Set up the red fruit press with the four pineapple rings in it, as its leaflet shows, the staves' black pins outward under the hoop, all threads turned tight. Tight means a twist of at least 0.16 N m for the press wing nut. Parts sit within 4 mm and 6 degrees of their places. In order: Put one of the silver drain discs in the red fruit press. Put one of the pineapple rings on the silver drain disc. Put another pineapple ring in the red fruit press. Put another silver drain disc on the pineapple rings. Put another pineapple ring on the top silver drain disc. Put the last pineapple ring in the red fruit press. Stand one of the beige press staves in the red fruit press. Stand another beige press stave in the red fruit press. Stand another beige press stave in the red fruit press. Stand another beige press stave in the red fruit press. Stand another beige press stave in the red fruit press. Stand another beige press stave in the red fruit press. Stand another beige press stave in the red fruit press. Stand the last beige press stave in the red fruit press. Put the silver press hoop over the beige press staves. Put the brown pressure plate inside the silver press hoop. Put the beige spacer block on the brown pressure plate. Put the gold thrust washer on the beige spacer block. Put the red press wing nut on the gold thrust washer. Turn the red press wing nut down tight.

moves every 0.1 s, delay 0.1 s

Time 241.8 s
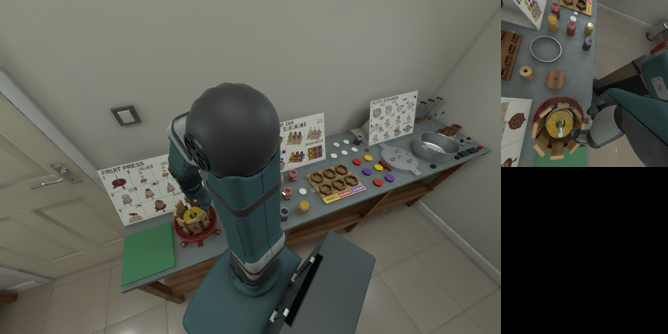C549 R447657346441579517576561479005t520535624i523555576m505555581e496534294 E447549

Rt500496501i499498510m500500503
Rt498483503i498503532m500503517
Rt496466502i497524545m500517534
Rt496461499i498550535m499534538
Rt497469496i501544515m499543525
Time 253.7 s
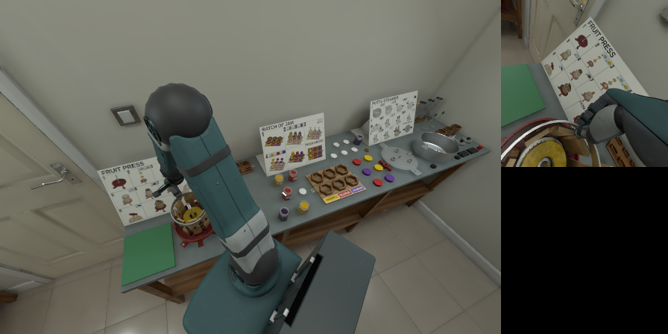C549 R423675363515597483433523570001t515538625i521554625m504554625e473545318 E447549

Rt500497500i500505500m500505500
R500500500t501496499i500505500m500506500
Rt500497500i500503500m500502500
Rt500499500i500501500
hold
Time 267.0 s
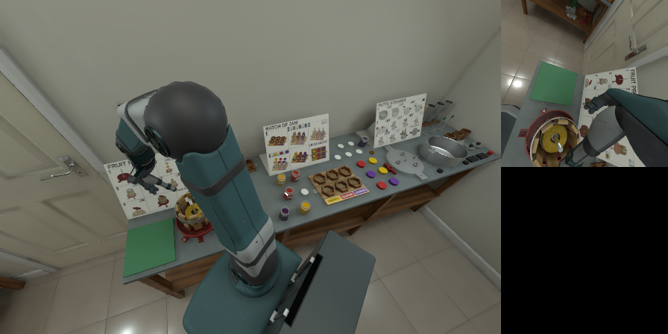C549 R420645351547588496415547523096t515491624i521602625m504602626e481538303 E447549

B474499548
B471499554
B468498561
R500499499 B465498567
B462498570
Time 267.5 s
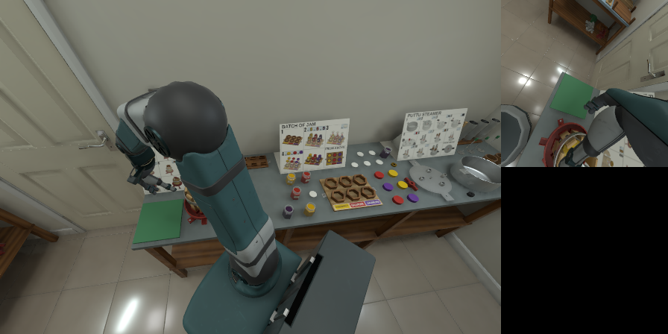C549 R420645350547588496415547523096t515491624i521602625m504602626e481538304 E447549

B460497574
B459497578
R500500500 B458497580
B457497581
B456496583
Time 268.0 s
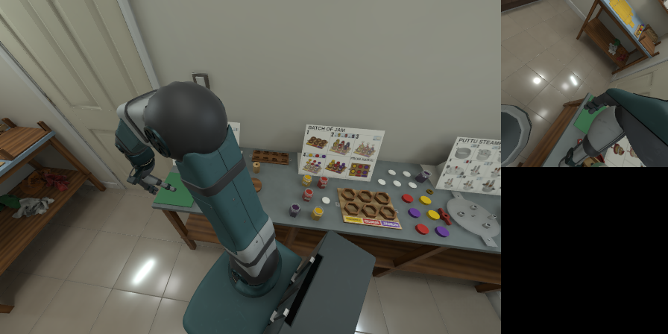C549 R420645350547588496415547523096t515491624i521602625m504602626e482538302 E447549

B455496583
B456496581
B457497580
B458497578
B459497576
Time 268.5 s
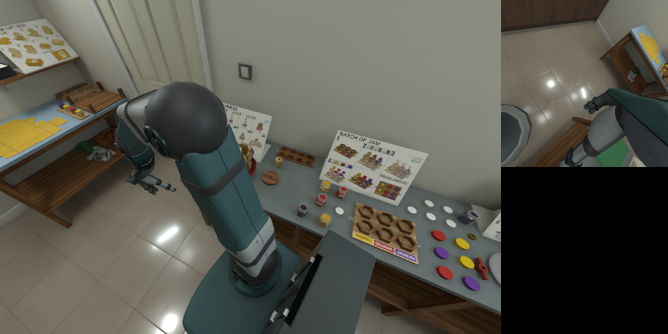C549 R420645350547588496415547523096t515491624i521602625m504602626e482538302 E447549

B461497574
B464497569
B466497563
B469498557
B472498551
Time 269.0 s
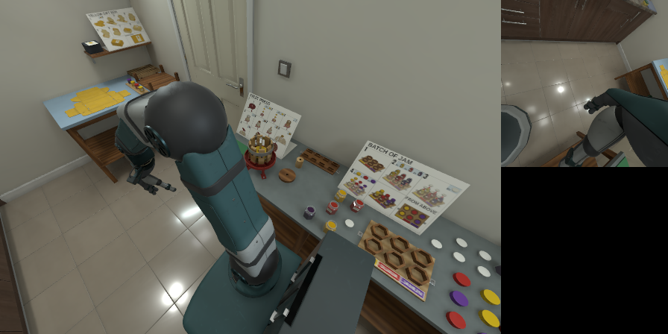C549 R420645350547588496415547523096t515491624i521602625m504602626e482538302 E447549

B475498546
R500501501 B479498538
B483499530
B487499524
B491499518
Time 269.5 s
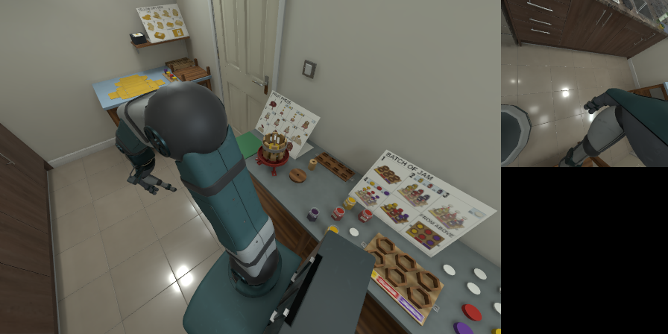C549 R420645351547588496415547523096t515491624i521602625m504602626e481538304 E447549

R500500501 B496499510
B498499501
B494499490
B487499476
B480500460
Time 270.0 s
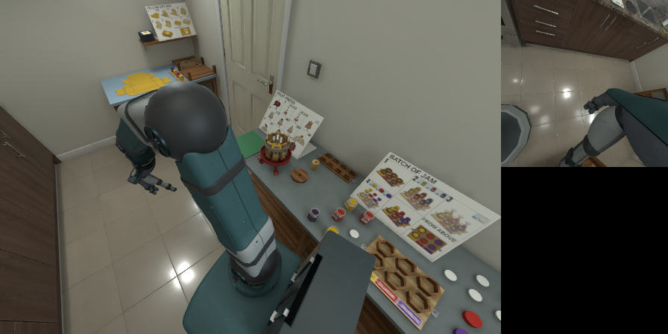C549 R421646351547588496415547523096t515491624i521602625m504602626e481538304 E447549

R502499500 B474500445
B468501434
R501500500 B465502425
R502499500 B462503419
R501499500500501500500 B460503417
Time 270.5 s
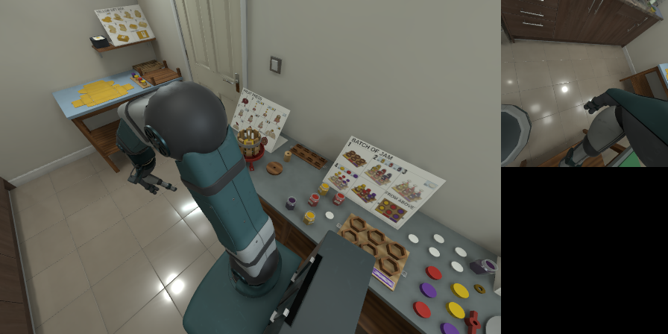C549 R421645351547588496415547523096t515491624i521602625m504602626e481538304 E447549

B460503417
B461503420
B464503425
B468503434
B472502444
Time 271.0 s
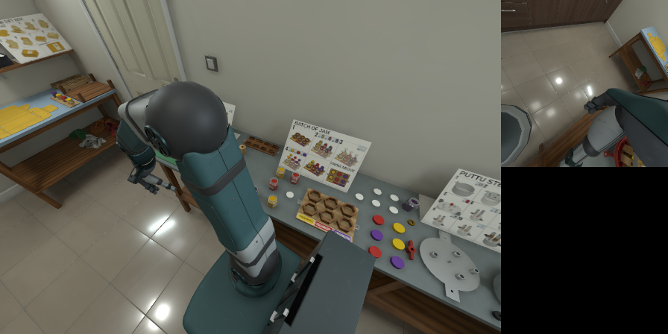C549 R421645351547588495415547524096t515491624i521602625m504602626e482538304 E447549

B478502457
R499500500 B485502469
R498501500500499500500 B492501485
R498501500 B499501494
B503501491
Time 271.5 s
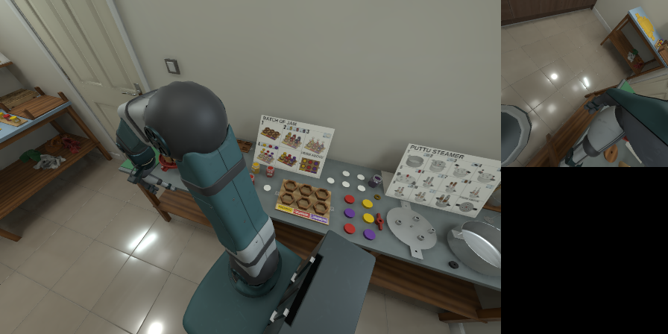C549 R420645351547588496415547523096t515491624i521602625m504602626e480538304 E447549

B506501479
B508501467
B511501456
R500500501 B513501446
B515500437
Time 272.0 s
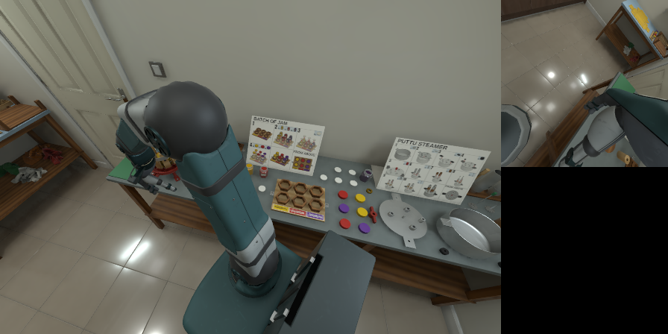C549 R421645351547588496415547523096t515491624i521602625m504602626e481538304 E447549

B517500430
R501500501 B518500425
B519500421
R500500500500501500500 B520500418
R500500501 B520499417
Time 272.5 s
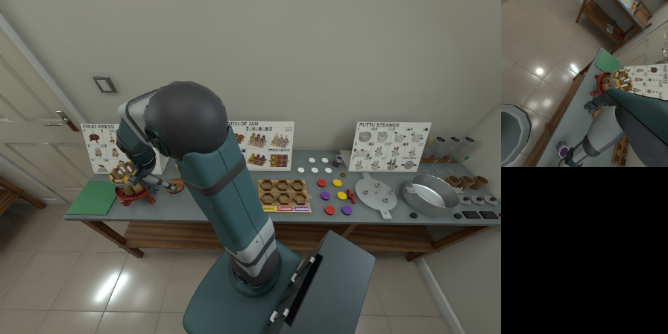C549 R421645351547588496415547523096t515491624i521602625m504602626e481538306 E447549

B519499417
B518499422
B517500428
B516500434
R500500499 B514500442
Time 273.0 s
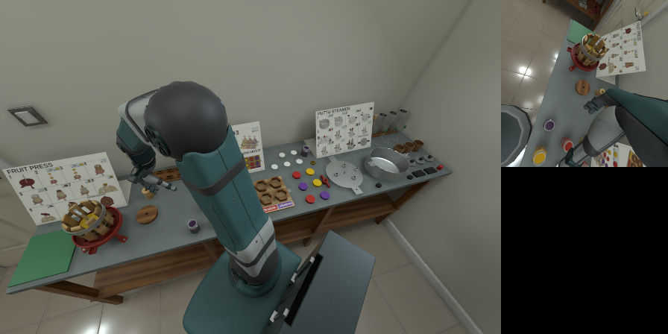C549 R421645351547588495415547524096t515491624i521602625m504602626e481539305 E447549

B511500451
B509500463
B506500475
R500500499500499500500 B503500487
R500500499
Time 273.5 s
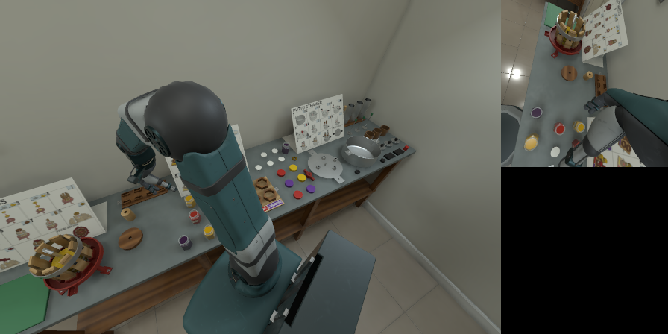C549 R421645351547588495415547524096t515491624i521602625m504602626e481538304 E447549

R500499499
hold
hold
hold
hold
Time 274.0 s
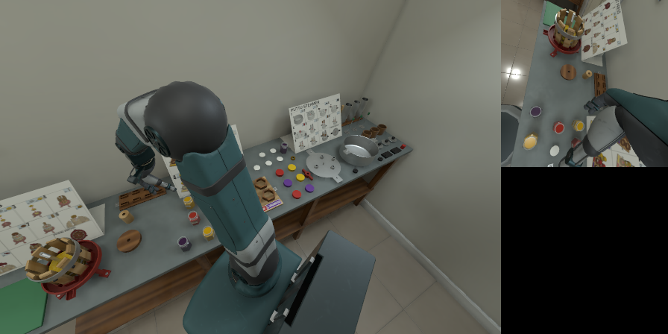C549 R420645351547588496415547523096t515491624i521602625m504602626e481538304 E447549

E503501
E522507
E551517
E581526
E596531
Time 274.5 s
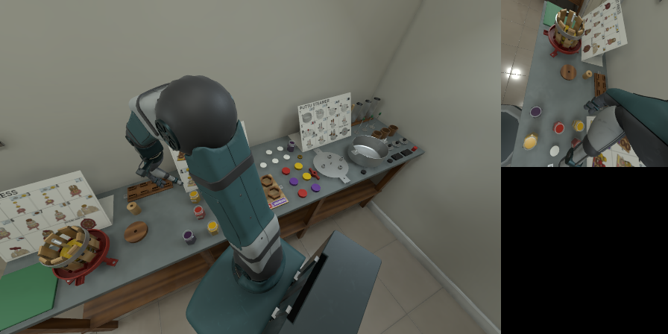C551 R435645360546588490418547533096t515491624i521602625m504602626e489538306 E454551

E589528
E562520
hold
hold
hold
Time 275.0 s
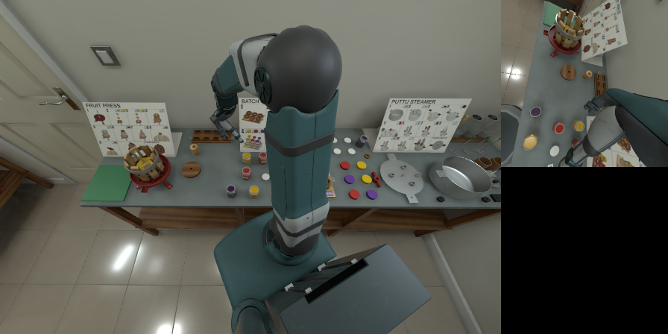C558 R485643377540588474436547561096t515491624i521602625m504602626e516536307 E475558

hold
hold
hold
R495507503501500501500
R489516506503500502500
R481526509504500503500
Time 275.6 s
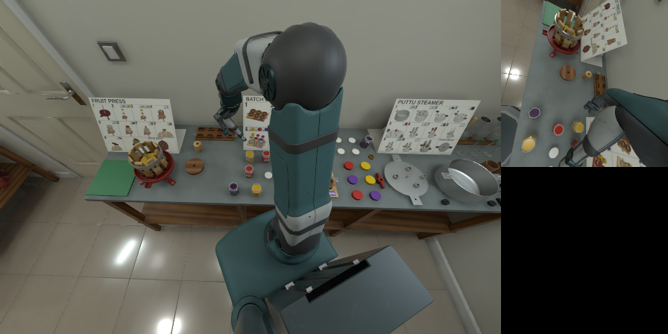C558 R483646378538589476435545562096t515491624i521602625m504602626e515537309 E475558

R474534510505500504500
R468541511506500505500
R464545512507500506500
R462546511507500506500
R461546510507500507500
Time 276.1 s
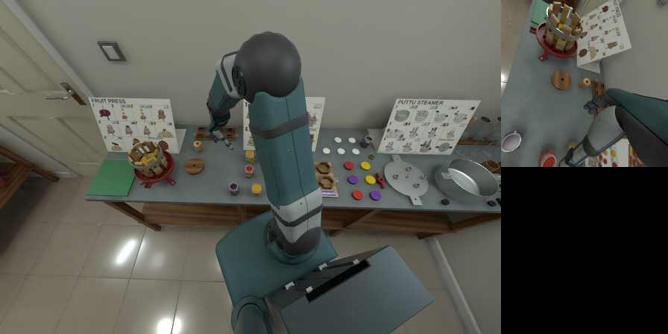C558 R466668385531594485432533566096t515491624i521602625m504602625e503546323 E475558

R460546508507500507500
R459546506507500508500
R458545505507500508500
R458545504506500508500
R458545502506499508500
